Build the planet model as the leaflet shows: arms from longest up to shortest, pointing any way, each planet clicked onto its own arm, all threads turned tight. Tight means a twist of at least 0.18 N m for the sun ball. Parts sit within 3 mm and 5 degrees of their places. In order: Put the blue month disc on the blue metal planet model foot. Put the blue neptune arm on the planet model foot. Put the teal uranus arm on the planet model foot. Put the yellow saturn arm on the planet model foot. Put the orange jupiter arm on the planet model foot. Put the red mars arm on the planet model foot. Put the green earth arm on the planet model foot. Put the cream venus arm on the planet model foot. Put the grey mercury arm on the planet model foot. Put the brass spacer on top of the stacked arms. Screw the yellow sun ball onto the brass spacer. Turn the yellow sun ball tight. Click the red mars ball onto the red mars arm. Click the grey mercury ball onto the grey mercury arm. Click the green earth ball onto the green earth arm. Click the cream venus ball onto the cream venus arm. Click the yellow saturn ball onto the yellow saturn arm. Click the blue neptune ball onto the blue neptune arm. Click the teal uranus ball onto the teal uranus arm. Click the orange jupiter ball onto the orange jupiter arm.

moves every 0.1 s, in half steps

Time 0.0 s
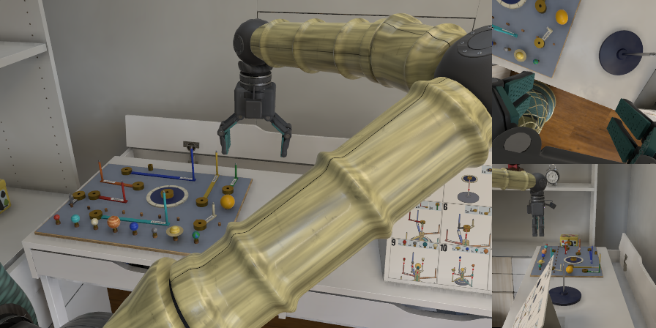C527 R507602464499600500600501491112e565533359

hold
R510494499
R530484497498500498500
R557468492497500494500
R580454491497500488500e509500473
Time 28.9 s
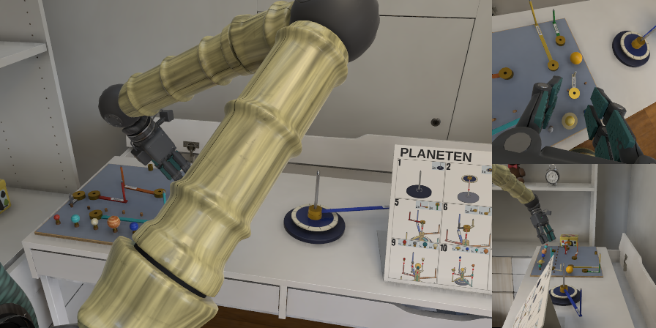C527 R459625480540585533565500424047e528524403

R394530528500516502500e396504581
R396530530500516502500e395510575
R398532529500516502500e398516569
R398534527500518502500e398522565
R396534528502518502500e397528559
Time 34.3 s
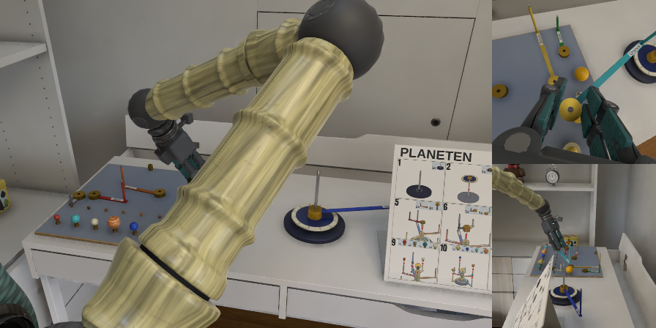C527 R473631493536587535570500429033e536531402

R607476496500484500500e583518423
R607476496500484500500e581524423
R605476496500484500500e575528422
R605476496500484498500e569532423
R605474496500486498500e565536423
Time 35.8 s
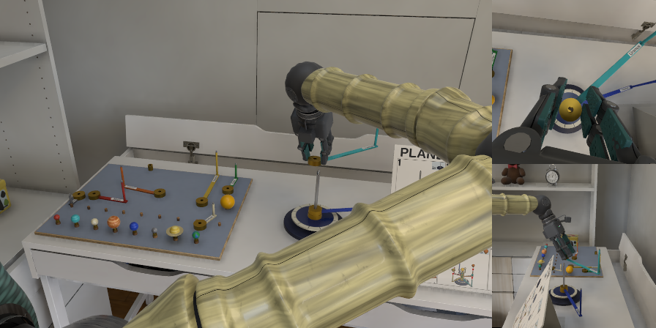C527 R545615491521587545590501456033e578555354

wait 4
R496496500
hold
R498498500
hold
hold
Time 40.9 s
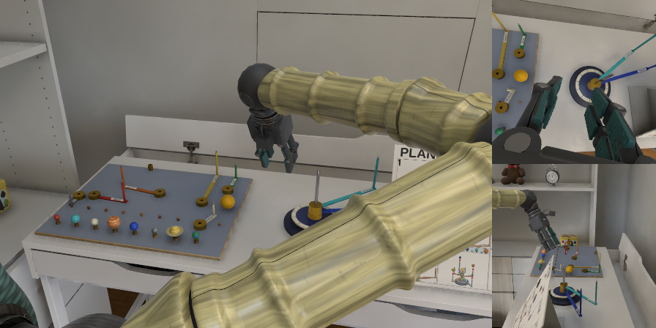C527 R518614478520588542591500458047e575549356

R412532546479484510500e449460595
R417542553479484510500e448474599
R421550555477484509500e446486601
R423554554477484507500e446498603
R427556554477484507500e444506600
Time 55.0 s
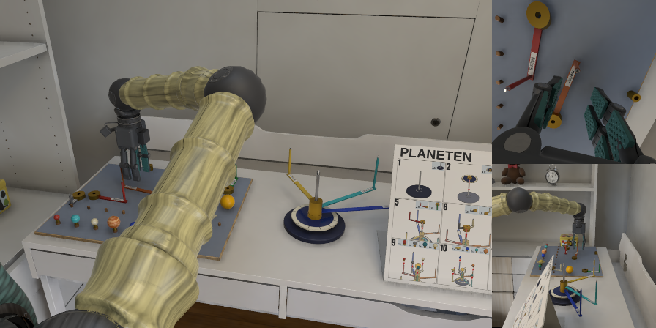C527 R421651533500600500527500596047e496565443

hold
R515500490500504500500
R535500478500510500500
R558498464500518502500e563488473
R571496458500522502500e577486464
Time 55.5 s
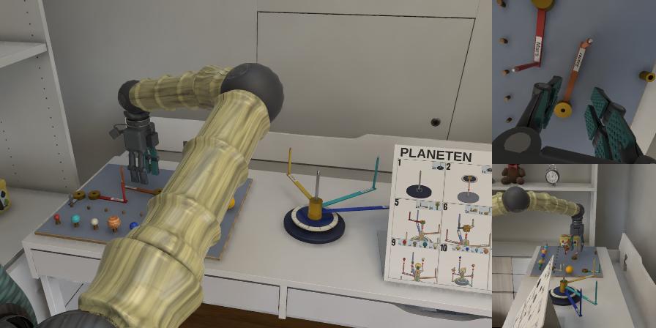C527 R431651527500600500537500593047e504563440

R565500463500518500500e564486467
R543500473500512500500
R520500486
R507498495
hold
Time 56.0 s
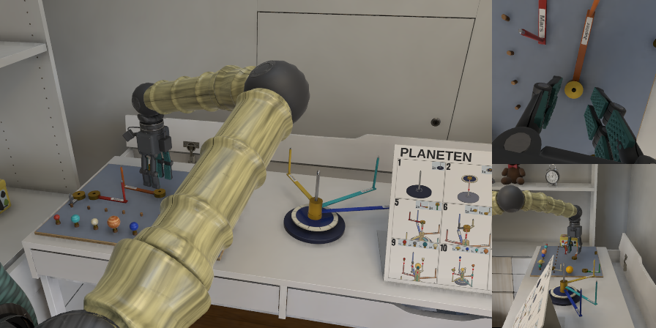C527 R439651522500600501543500590047e515561434

R498500500
hold
hold
hold
R498500500500502500500
hold
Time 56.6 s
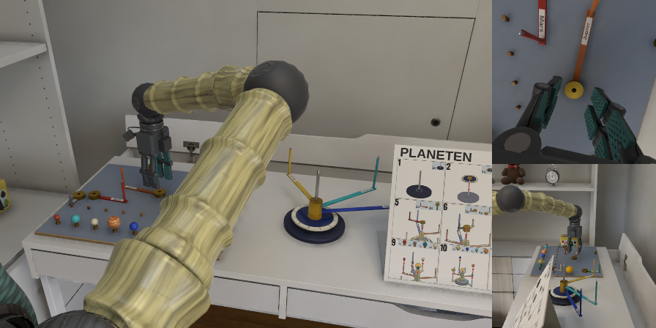C527 R439651522500600500544500590047e514561435

hold
hold
R500520500
R500542500
R500548500e499526510
R500538500e501524508
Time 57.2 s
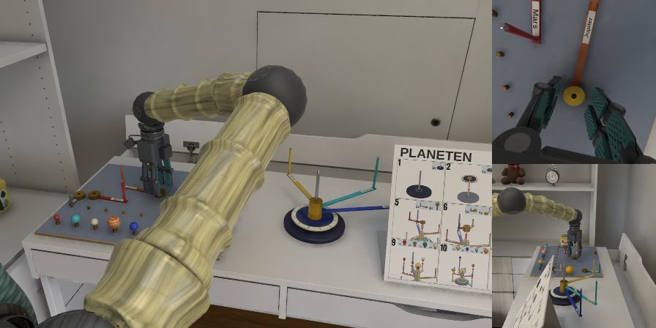C527 R439658522500600500544500590047e514564436

R500520500
R500508500
hold
R500498500500500500460
R498498500500500500460
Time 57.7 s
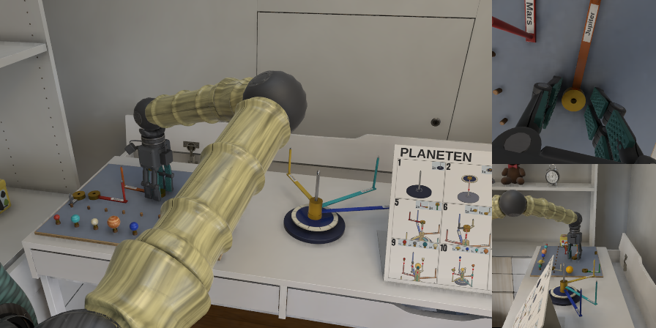C527 R439661522500600500544500590045e514566436

R498498500500500500460
R500500500500500500469
hold
hold
R502484498
R509466495
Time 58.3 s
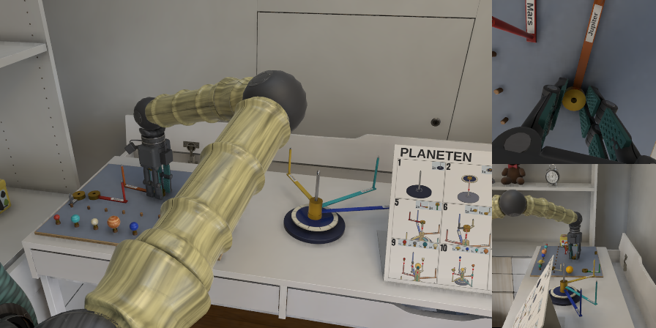C527 R439660522500600500544500590030e514565436

R536454486500498500500
R567454477500494500500e557480462
R590454472500492500500e574484450
R598458467498490500500e577484444
R599458465498490500500e573484442
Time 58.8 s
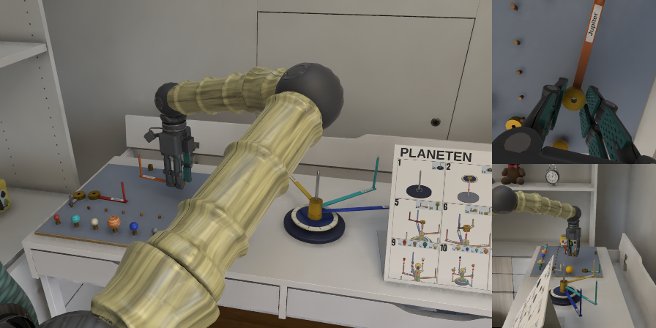C527 R457648516499600501539500592030e530559425

R599460465498490498500e571488440
R600462467500490498500e570492438
R600462467498488500500e566494437
R600462467498488500500e564498435
R601462465500490500500e560498434
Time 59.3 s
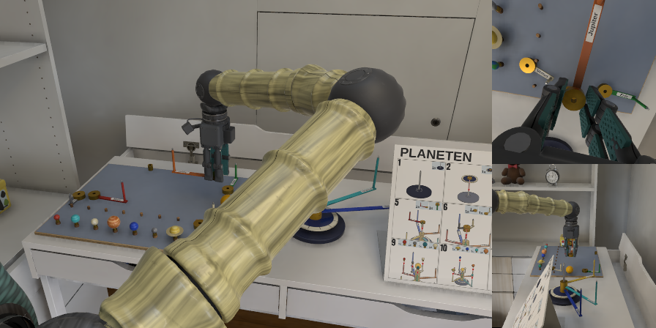C527 R482639508500600500530500595030e549557408

R600462467500490500500e556500434
R600462467498490498500e552504435
R598464467498490498500e550506435
R599464465498488500500e545506437
R601462465500488500500e543510439
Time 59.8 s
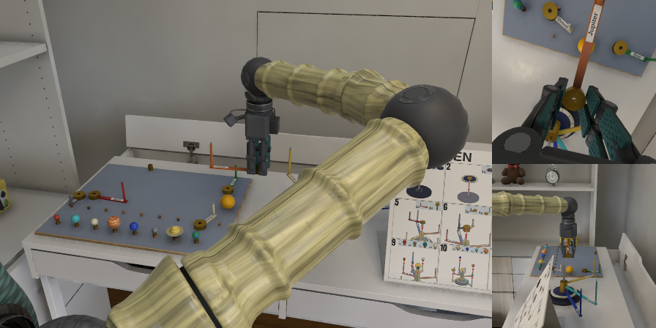C527 R513628498499600500519500598030e564558390

R600464467500490498500e539512440
R598464467498490498500e535510444
R592466468498490498500e530510449
R575470476
R550480484500498500500
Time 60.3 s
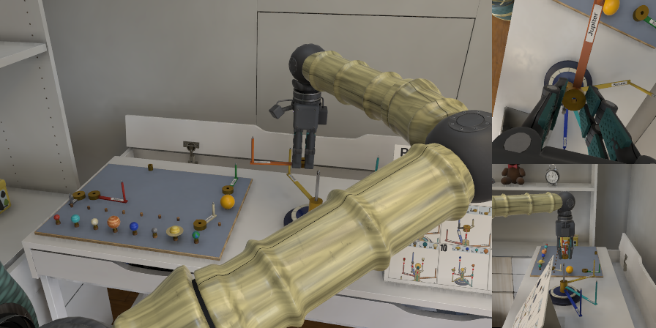C527 R537620490500600500511500599030e573561375

R523488493
R506494499
hold
hold
R510500497496500500500
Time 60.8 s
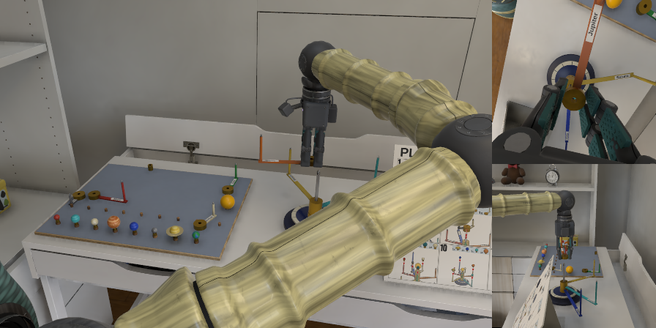C527 R542618489500600500510500599030e574562373

R521502494492500501500
R521510494490500501500
R515518496490500499500
R506520499494500499500
R500518500
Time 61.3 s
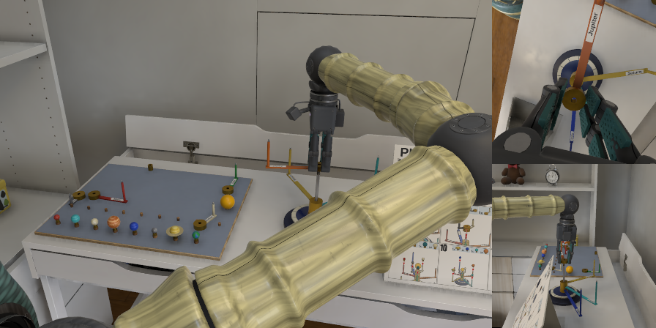C527 R546622488499600493510507599030e573562375

R500514502
R500512502
R498512504
R498512502502500500500e504512496
R498512500510500499500
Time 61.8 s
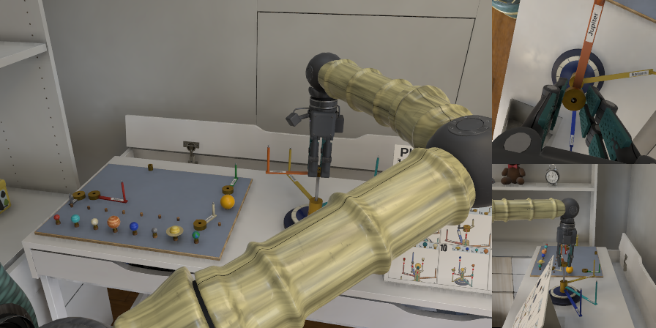C527 R546625488499600492510508599030e574564375

R498512498516500498500
R498504498512500499500
R498502500
hold
hold
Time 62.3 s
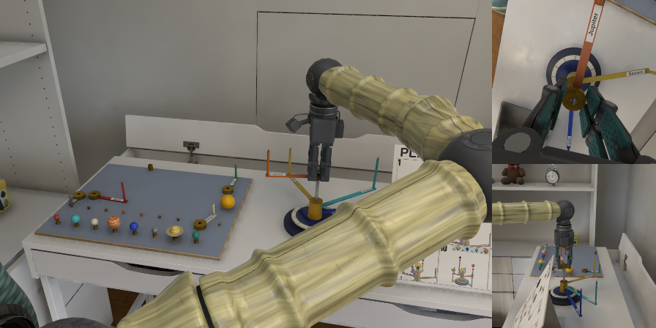C527 R546627488500600500510500599030e576566371

R498516502
R498536500
R498558500
R498566500e506524505
R498558502e506524505
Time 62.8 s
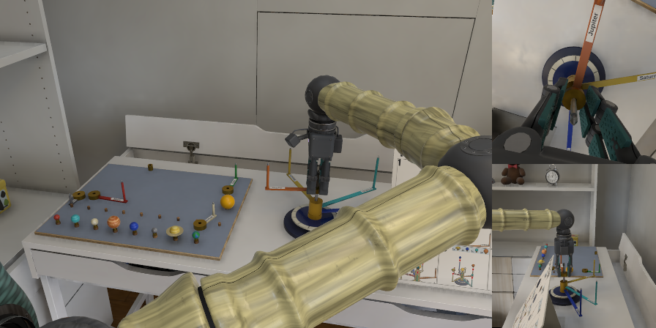C527 R546638487500600500510500599030e577569372

R498542502500500500516
R498518500
R498504500
hold
hold
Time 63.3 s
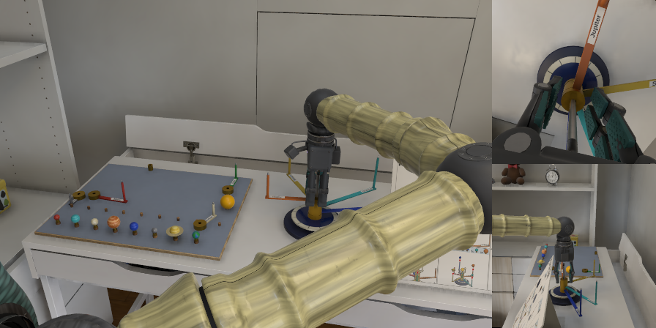C527 R546644488500600500510500599047e577571372

R500498500
hold
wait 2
R498480500
R494458499
R480432502
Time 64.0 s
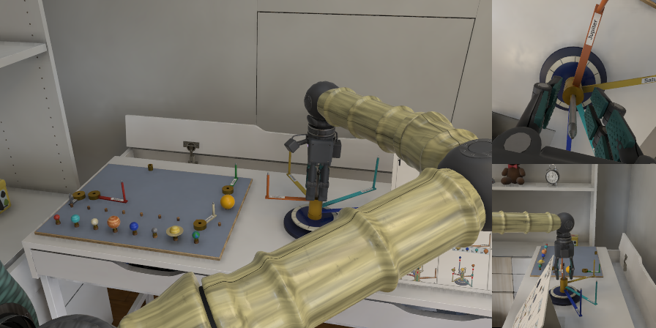C527 R546638488500600500510500599047e577570372

R461418508500498500500e487470511
R436424515e479468524
R413442518500498500500e472464537
R399462521500496498500e467466545
R393476522500496500500e464470550
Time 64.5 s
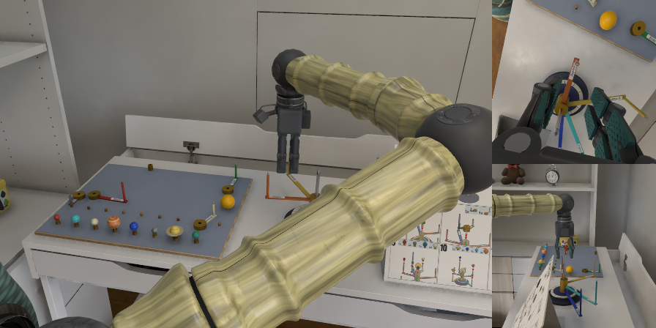C527 R525622492500600501508499600046e571560379

R391492522498496500500e460472554
R393500522500496500500e460478554
R393506522500496500500e457482556
R393508522500496502500e455484557
R391512524e451486559
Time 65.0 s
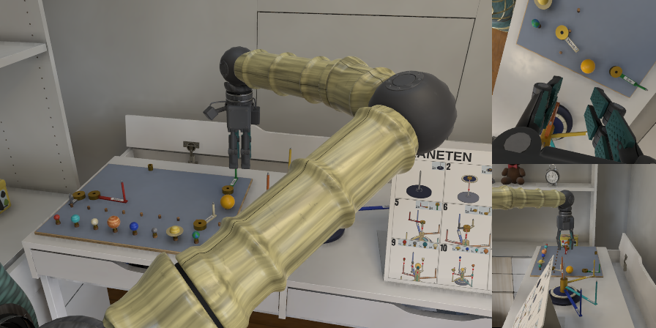C527 R495623498500600500504500600046e559554394

R393514522500496500500e449488559
R393512522e445488558
R393512522502496500500e443490558
R393512522e439492557
R393512522500496502500e435492557
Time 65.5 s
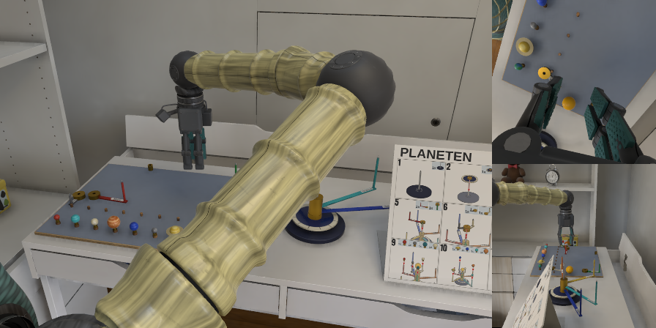C527 R466627504501600500501500600047e543551411

R393514524500496502500e433496557
R393514524e429498556
R393514522502496500500e427500554
R393514522e426504552
R393514522500496500500e422506549
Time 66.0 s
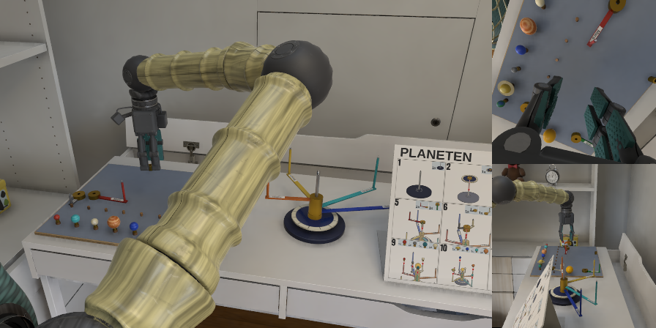C527 R436631510501600500498500600047e522550426

R395516522e420508547
R395520522502496500500e418510545
R395524522502496502500e417514543
R397530522500496502500e415520543
R399536521e415526541
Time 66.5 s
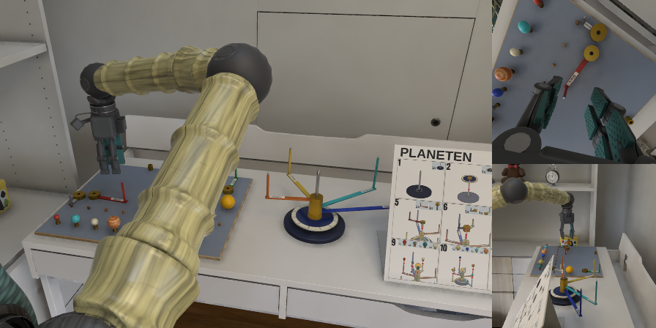C527 R408637516500600499494501600047e499554438

R407548520502498500500e419532537
R420558517e430538532
R448554512502498500500
R475546505
R494526501
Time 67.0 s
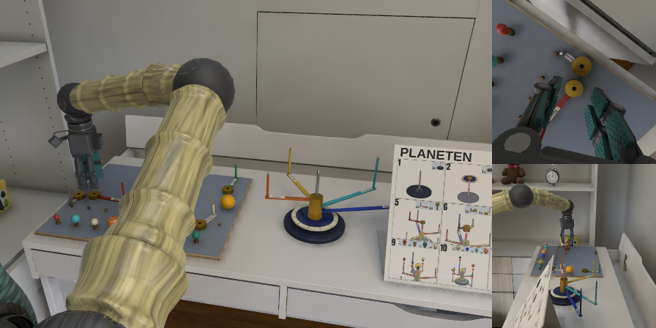C527 R392650519501600500493500600047e482562446

hold
hold
R500498500
hold
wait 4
R500520500
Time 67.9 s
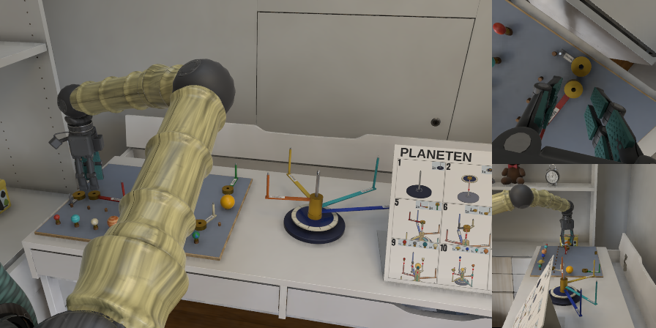C527 R392651520500600500493500600046e482563446

R500540500
R500548500e501530508
R498540500
R498524498
hold
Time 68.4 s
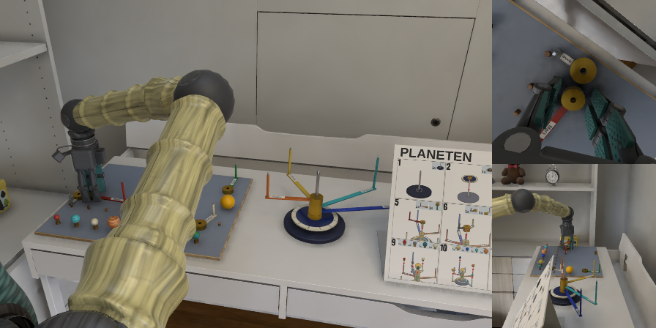C527 R392661519500600500493500600047e482568447

hold
R500498500500500500460
R500500500500500500460
R500498500500500500460
R500498500500500500467
